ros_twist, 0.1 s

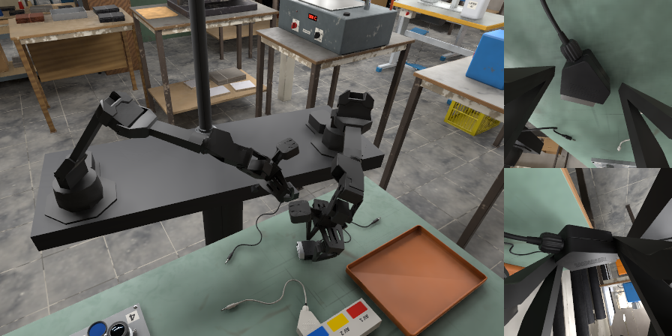R 342 99 79, -6 65 -76, -100 -10 0, 50. L 507 97 22, -12 -28 -95, 96 -27 -4, 66. Camera 965 -256 718, -73 29 -62, 35 94 2

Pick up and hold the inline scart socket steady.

right_twist: {linear: {x: 0.000, y: 0.000, z: 0.000}, angular: {x: 0.00, y: 0.00, z: 0.00}}
right_gripper: {position: 0.040}
left_twist: {linear: {x: -0.012, y: -0.015, z: -0.012}, angular: {x: 0.00, y: 0.00, z: 0.00}}
left_gripper: {position: 0.066}
